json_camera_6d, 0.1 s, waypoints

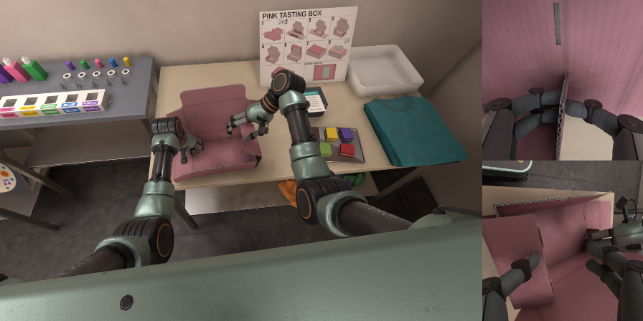R -4 -89 750, -56 49 67, -82 -23 -52, 59, tips 0 -38 146, 12 37 147, -12 38 147. L -193 -43 862, 8 20 98, -99 14 6, 0, tips 0 10 127, 12 -5 129, -12 -5 130. Base. Camera 747, 0 -49 -87
{"right": {"position": [-0.004, -0.089, 0.750], "rotation": [0.102, 0.842, -0.530, -0.822, -0.229, -0.522], "gripper": 0.059, "thumb": [0.000, -0.038, 0.146], "index": [0.012, 0.037, 0.147], "middle": [-0.012, 0.038, 0.147]}, "left": {"position": [-0.193, -0.043, 0.862], "rotation": [0.120, 0.970, -0.212, -0.989, 0.135, 0.057], "gripper": 0.000, "thumb": [0.000, 0.010, 0.127], "index": [0.012, -0.005, 0.129], "middle": [-0.012, -0.005, 0.130]}, "base": [0.000, 0.000, 0.000]}

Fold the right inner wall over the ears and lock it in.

{"right": {"position": [0.094, -0.105, 0.757], "rotation": [0.095, 0.840, -0.535, -0.827, -0.233, -0.512], "gripper": 0.060, "thumb": [0.000, -0.040, 0.146], "index": [0.012, 0.038, 0.147], "middle": [-0.012, 0.039, 0.147]}, "left": {"position": [-0.192, -0.035, 0.872], "rotation": [0.124, 0.967, -0.221, -0.988, 0.140, 0.058], "gripper": 0.000, "thumb": [0.000, 0.002, 0.124], "index": [0.012, 0.002, 0.126], "middle": [-0.012, 0.002, 0.127]}, "base": [0.000, 0.000, -0.001]}
